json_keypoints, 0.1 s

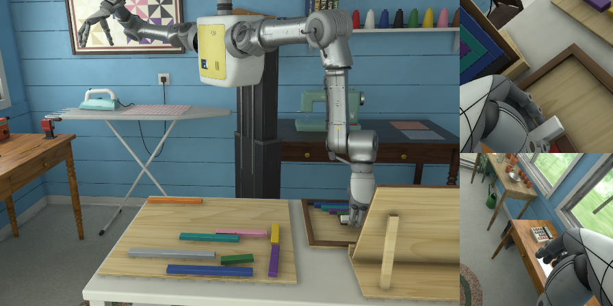R 496 -329 548, 0 0 -100, 100 0 0, 104, tips 9 -10 133, 25 112 135, 7 113 135, -11 113 131. L 72 741 47, -23 -29 -93, -58 -73 37, 19, tips 16 -33 134, 26 -68 135, 7 -68 135, -11 -44 66. Base. Camera 948 1423 604, -51 -80 -31, -84 54 -2
{"right": {"points": [495.5, -328.2, 667.8, 433.8, -328.6, 547.8, 557.5, -328.8, 547.9], "thumb": [8.8, -10.0, 133.1], "index": [24.9, 112.2, 134.9], "middle": [6.5, 112.7, 135.3], "ring": [-11.4, 113.1, 131.3]}, "left": {"points": [99.8, 775.9, 157.9, 60.7, 726.6, 53.8, 83.1, 754.9, 39.3], "thumb": [15.6, -32.7, 134.1], "index": [25.5, -67.9, 135.4], "middle": [7.2, -67.8, 135.1], "ring": [-10.8, -44.5, 65.8]}, "base": [0.0, 0.0, 0.000]}

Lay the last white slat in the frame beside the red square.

{"right": {"points": [495.3, -328.3, 667.9, 433.5, -328.6, 547.9, 557.2, -328.8, 548.0]}, "left": {"points": [100.1, 777.8, 147.4, 65.8, 733.3, 40.7, 80.0, 750.8, 31.6], "thumb": [15.5, -36.2, 133.4], "index": [25.3, -66.6, 134.5], "middle": [7.1, -65.9, 134.5], "ring": [-10.8, -44.1, 66.2]}, "base": [-0.1, 0.2, 0.000]}
